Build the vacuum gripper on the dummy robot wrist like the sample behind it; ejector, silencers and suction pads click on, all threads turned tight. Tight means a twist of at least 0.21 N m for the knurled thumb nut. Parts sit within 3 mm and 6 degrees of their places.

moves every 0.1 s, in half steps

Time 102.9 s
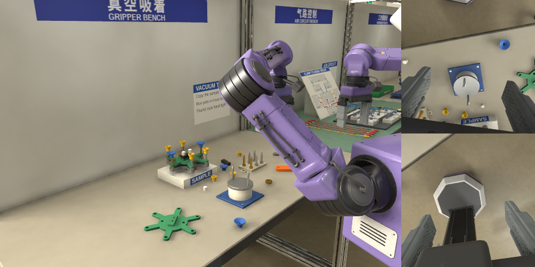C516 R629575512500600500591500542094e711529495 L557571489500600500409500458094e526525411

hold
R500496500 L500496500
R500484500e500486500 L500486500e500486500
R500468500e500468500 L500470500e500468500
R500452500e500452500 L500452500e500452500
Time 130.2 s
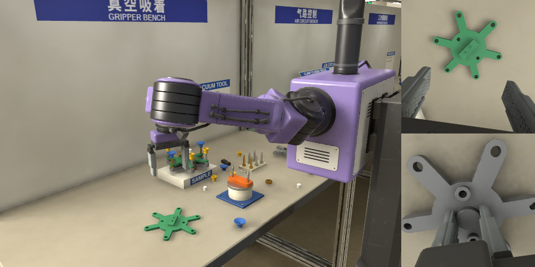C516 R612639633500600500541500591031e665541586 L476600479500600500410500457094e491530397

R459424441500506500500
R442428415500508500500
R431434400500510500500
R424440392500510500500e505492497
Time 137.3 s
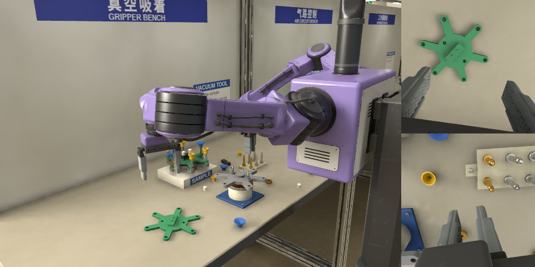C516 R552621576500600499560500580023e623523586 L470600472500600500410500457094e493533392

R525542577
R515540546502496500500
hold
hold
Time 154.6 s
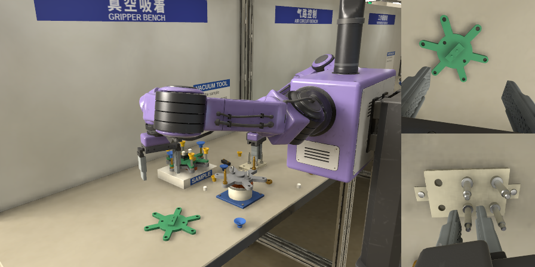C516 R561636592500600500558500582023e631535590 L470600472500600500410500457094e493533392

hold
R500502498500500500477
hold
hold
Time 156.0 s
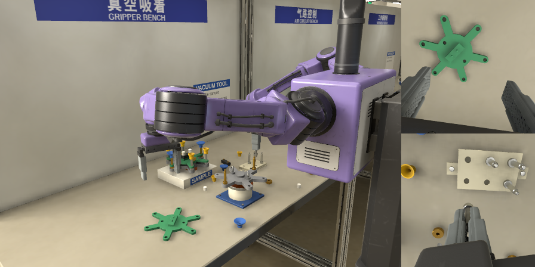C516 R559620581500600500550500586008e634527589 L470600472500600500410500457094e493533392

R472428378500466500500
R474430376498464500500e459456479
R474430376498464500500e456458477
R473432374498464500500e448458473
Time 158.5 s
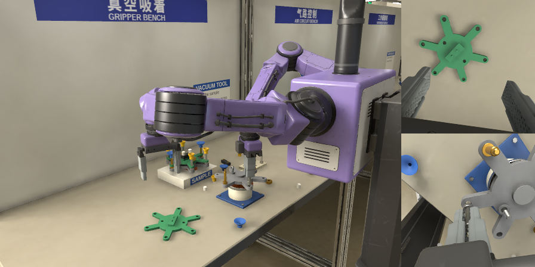C516 R541616501500600500476500597008e584520561 L470600472500600500410500457094e493533392

R500518500
hold
hold
hold
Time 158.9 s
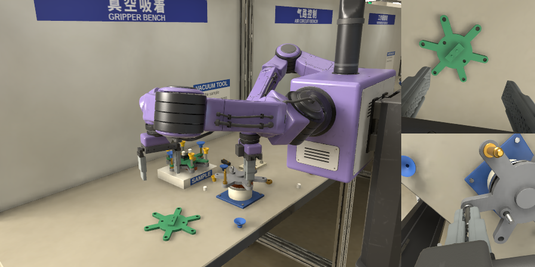C516 R541618501500600500476500597008e583522561 L470600472500600500410500457094e493533392

hold
hold
R502500500500500500510
hold
hold
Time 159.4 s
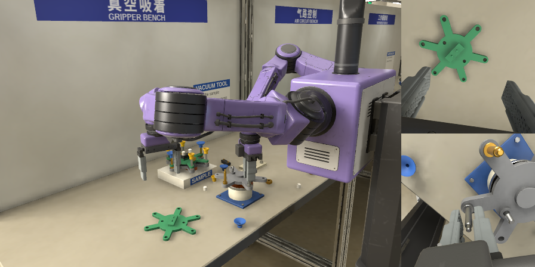C516 R541618501500600500476500597018e583522561 L470600472500600500410500457094e493533392

hold
R500486500
R500462500
R500428502e524464505
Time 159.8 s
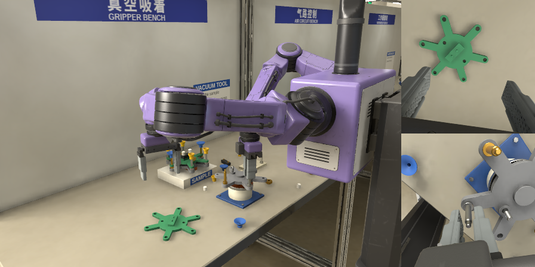C516 R541615501500600500477500597018e584521561 L470600472500600500410500457094e493533392

R499396504e535448507
R505388526500500500505e551448521
R509402563e569458541
R516434601e583480562
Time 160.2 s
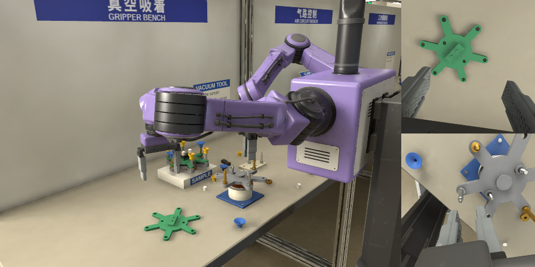C516 R541599507499600500477500597023e591513565 L470600471500600500410500457094e493533392

R520466631500502498500e591502574
R521488645e595516575
R522502652500504498500e594526568
R522508652e595530563
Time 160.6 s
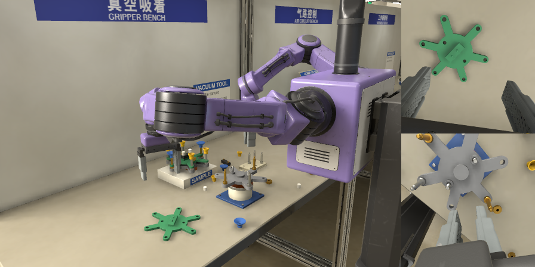C516 R544596529500600499478500598023e606514576 L470600472500600500410500457094e493533392

R524514652e593532554
R524520652502504500500e588538547
R524528650e582540539
R522534650e573544533
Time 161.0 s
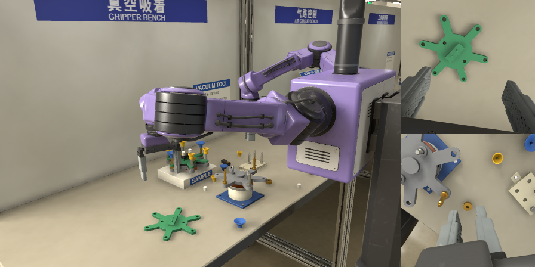C516 R548599553499600500480500598023e621520584 L470600472500600500410500457094e493533392

R522538650500502498500e564544527
R523540648500504498500e557542522
R523542648e549544518
R523544646502504500500e540542514
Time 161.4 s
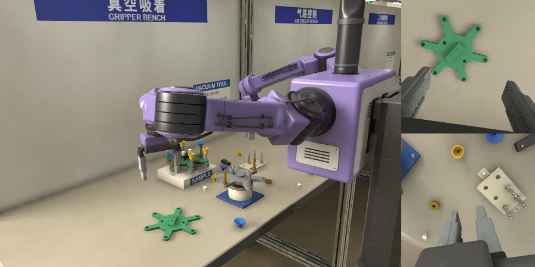C516 R551605576500600499481501598023e630527588 L470600472500600500410500457094e493533392

R521546645e528542512
R520560629502502500500e516542510
R516584601502502500500e502546509
R511598566e493546507
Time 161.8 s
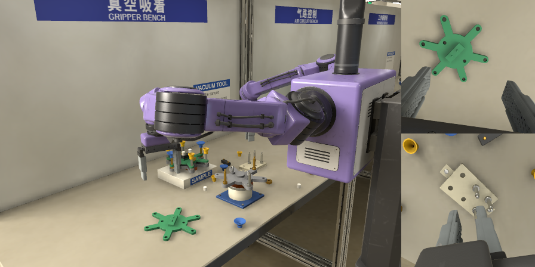C516 R554613594500600499482501598023e634534590 L470600472500600500410500457094e493533392

R505594534502502500500
R501570513502502500500
R500540502
hold
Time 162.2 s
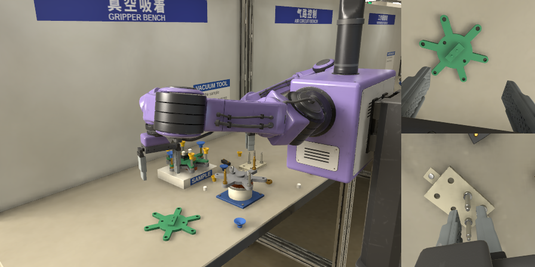C516 R554626599500600500483500599023e632539591 L470600472500600500410500457094e493533392

hold
R500502500
hold
R500504500
R498514500
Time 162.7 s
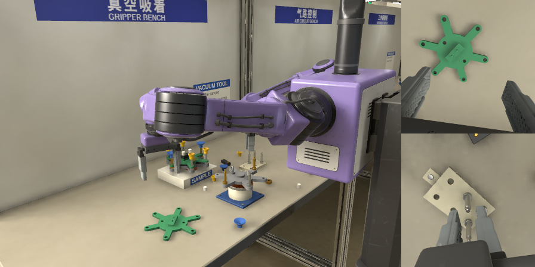C516 R554627599500600500484500599023e632539591 L470600472500600500410500457094e493533392

R498528500
R498542500
R498550500
R500544500
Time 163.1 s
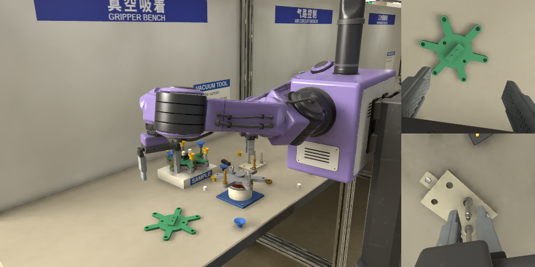C516 R554632598500600500484500599023e630541591 L470600472500600500410500457094e493533392

R500534500
hold
hold
hold
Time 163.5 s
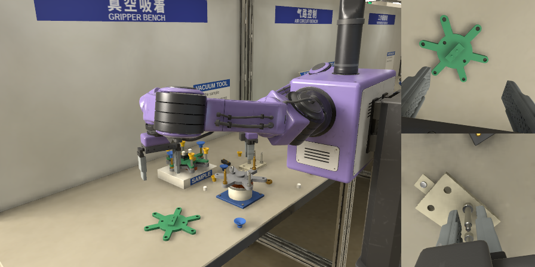C516 R554636599500600500484500599023e628543591 L470600472500600500410500457094e493533392

R500500500500500500477
hold
hold
hold
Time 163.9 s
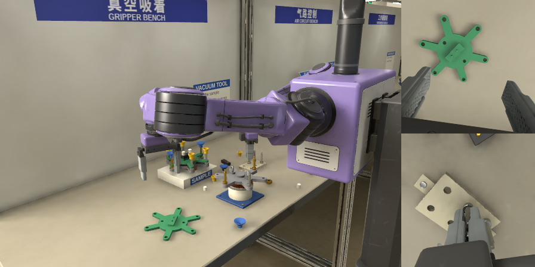C516 R554636599500600500484500599008e628543591 L470600472500600500410500457094e493533392

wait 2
R500480498e506500501
R499458496
R490432478
R481420455
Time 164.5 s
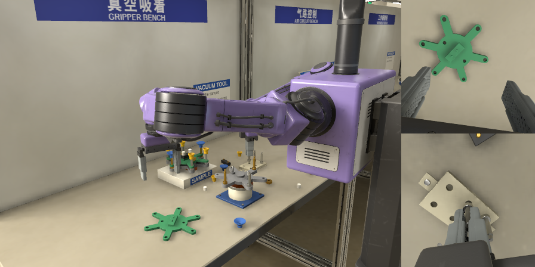C516 R554633598500600500483500599008e630541591 L470600472500600500410500457094e493533392

R467428424
R457444401e463470492
R450458386
R447466381
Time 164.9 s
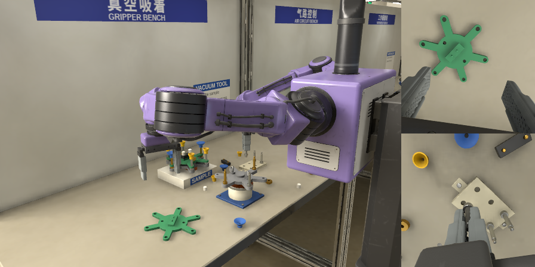C516 R548621584500600500484500599008e626536590 L470600472500600500410500457094e493533392

R447468379
R449468379e432472476
R448466377e428474471
R448466377e423478466
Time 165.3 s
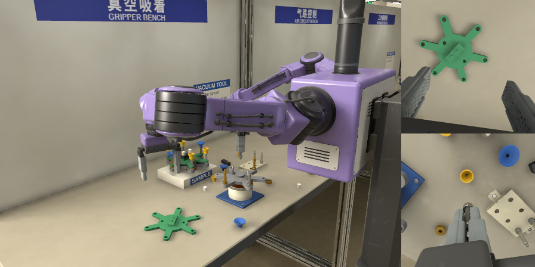C516 R539616565500600500484500599008e615531586 L470600472500600500410500457094e493533392

R449468381e424476462
R453476390e427480460
R463492411e438490465
R473506435e454500474
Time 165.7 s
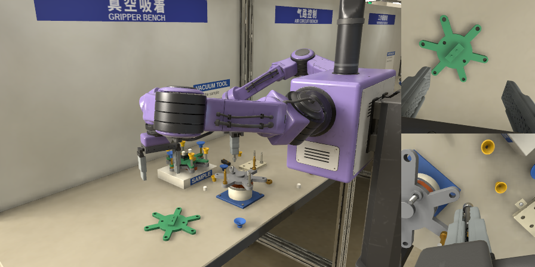C516 R532612547500600500484500599008e603527580 L470600472500600500410500457094e493533392

R485512464
R493510484
hold
hold
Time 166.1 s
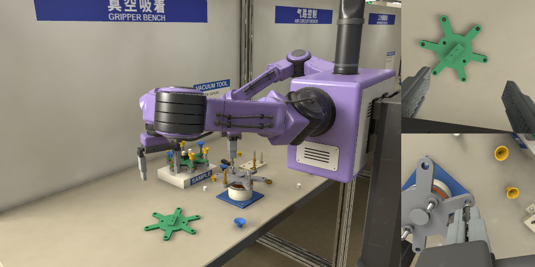C516 R530614543500600500484500599008e599528578 L470600472500600500410500457094e493533392

hold
hold
R500508500
R500516500
R502524500
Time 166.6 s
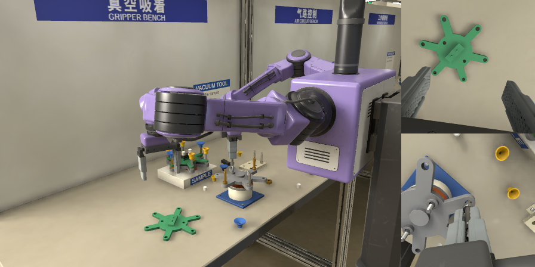C516 R530615542500600500484500599008e599529578 L470600472500600500410500457094e493533392

R502524500
R500518500
hold
hold
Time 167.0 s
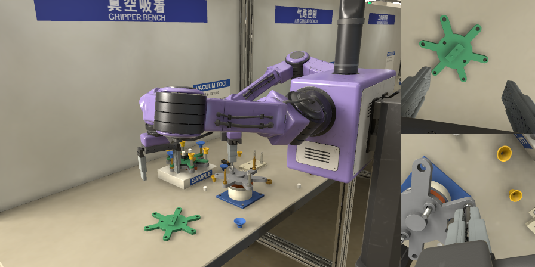C516 R530618542500600500484500599008e598530578 L470600472500600500410500457094e493533392

hold
R500500500500500500510
hold
hold
hold
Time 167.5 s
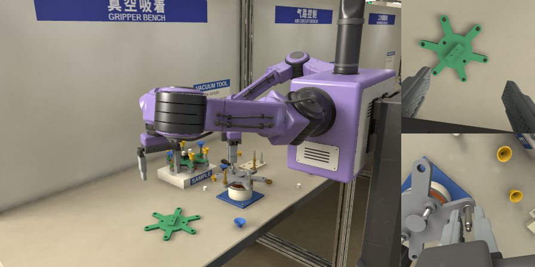C516 R530618542500600500484500599018e598530578 L470600472500600500410500457094e493533392

R502496500
R502476500
R502450500e510478500
R500414500e520460500
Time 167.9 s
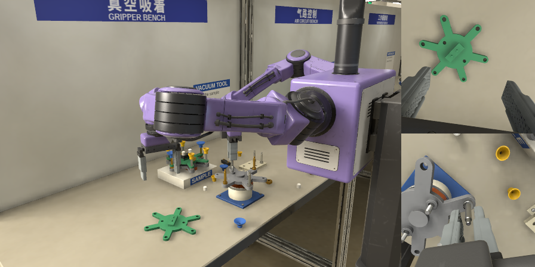C516 R530614542500600500484500599018e599528578 L470600472500600500410500457094e493533392

R503392505500500500505e529450500
R521398529500502500500e547452510
R540420555500506500500e569464522
R560462586500510500500e586488536
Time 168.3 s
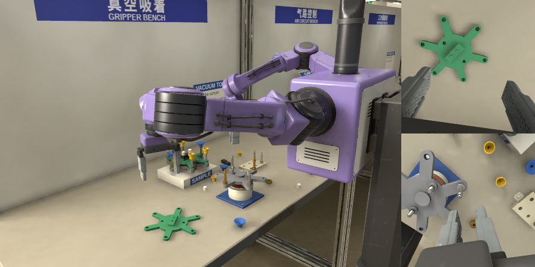C516 R533598547499600500485500599023e606521579 L470600471500600500410500457094e493533392

R573498603500512500500e596506540
R580522615500512498500e600522541
R582532615500514498500e601530537
R580534617500514498500
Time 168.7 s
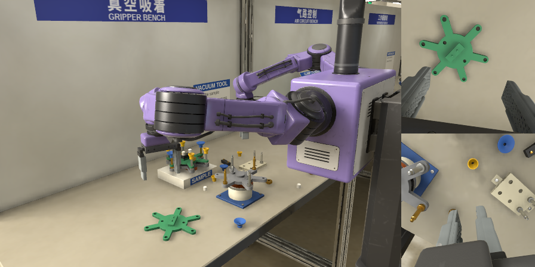C516 R545601565500600500492500600023e622523586 L470600472500600500410500457094e493533392

R580536615500514498500
R582538615500514500500
R582538615500514500500e594536511
R580540615500514500500e586542508
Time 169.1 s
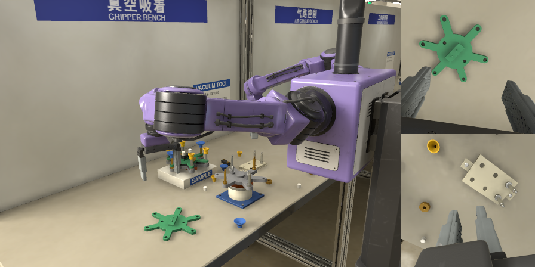C516 R558607584499600500500500600023e637528589 L470600472500600500410500457094e493533392

R577548610500512498500e577542504
R563568589500512498500e546542503
R546590563502512498500e526538503
R525594536502512498500e503534505
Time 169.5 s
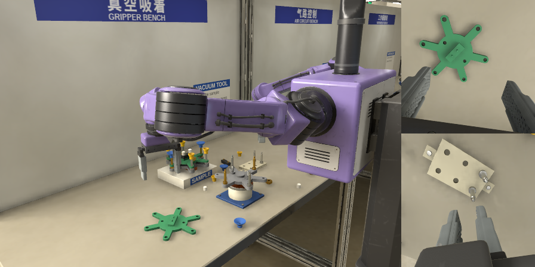C516 R568618597500600500507500600023e647535590 L470600472500600500410500457094e493533392

R511580517
R503550505
R502526500500502500500
hold
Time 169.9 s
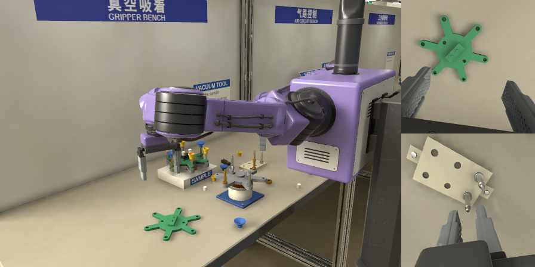C516 R569626599500600500510500600023e645539591 L470600472500600500410500457094e493533392

R500502500
hold
hold
R498514500
R498530500
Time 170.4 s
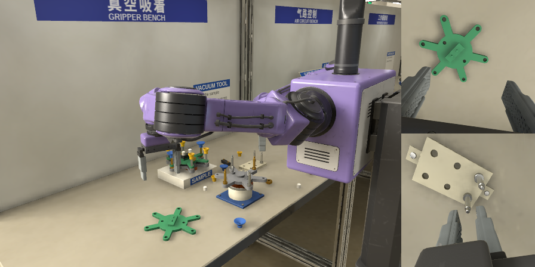C516 R568627599500600500510500600023e645539591 L470600472500600500410500457094e493533392

R498544500
R498550500
R500544500
R500534500
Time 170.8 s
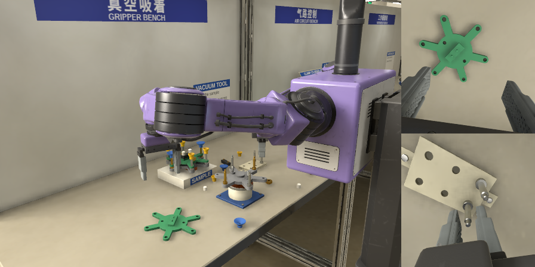C516 R568634599501600500510500600023e642541591 L470600472500600500410500457094e493533392

hold
hold
R500502500
R500500500500500502477
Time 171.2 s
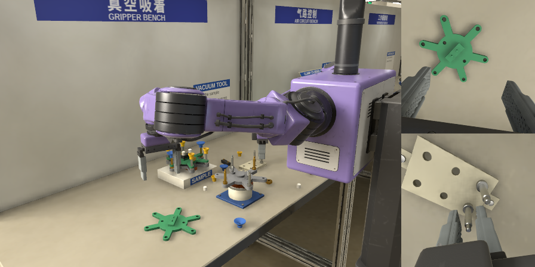C516 R568636599500600500510500600022e641541591 L470600472500600500410500457094e493533392

hold
hold
hold
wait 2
R500478500
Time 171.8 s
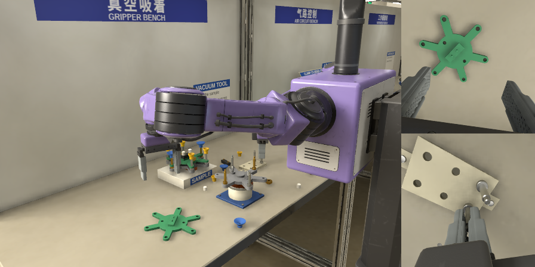C516 R568636599500600500510500600008e642542591 L470600472500600500410500457094e493533392

R498452498
R487422483e513474497
R473404464e501466496
R454408437e476464497
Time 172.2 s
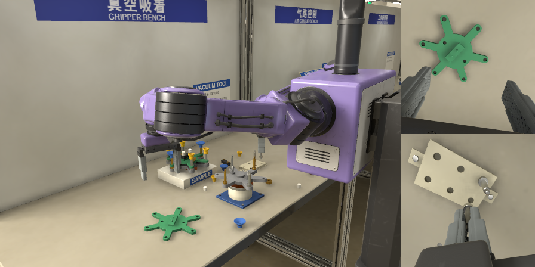C516 R567629598499600500510500600008e644538591 L470600472500600500410500457094e493533392

R436420415500500498500e454458497
R425434399e434458494
R420440394e420456490
R420442394e415456485
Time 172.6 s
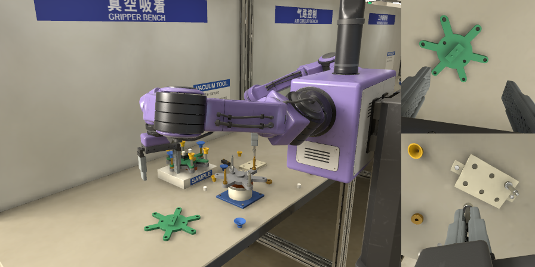C516 R557616585500600500510500600008e634532590 L470600472500600500410500457094e493533392

R422442394e412458480
R420442392e410458473
R420442392e407460466
R418444391e408462461
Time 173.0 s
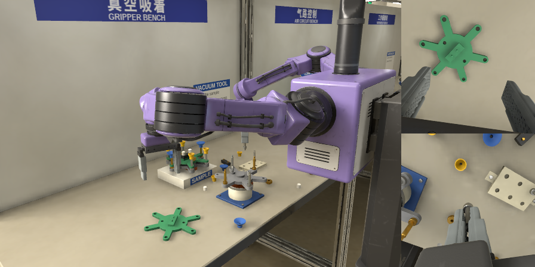C516 R543606565500600500510500600008e620525586 L470600472500600500410500457094e493533392

R418446391e407466454
R416452391e407470448
R417466389e404478441
R419496389e400496439
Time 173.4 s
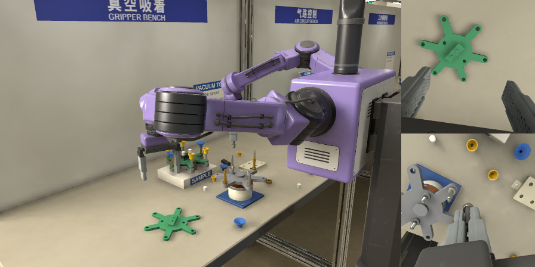C516 R530598548501600500510500600008e605519578 L470600472500600500410500457094e493533392

R422528394e400516439
R430560404e406534442
R437578418e417546446
R455580440e437548458
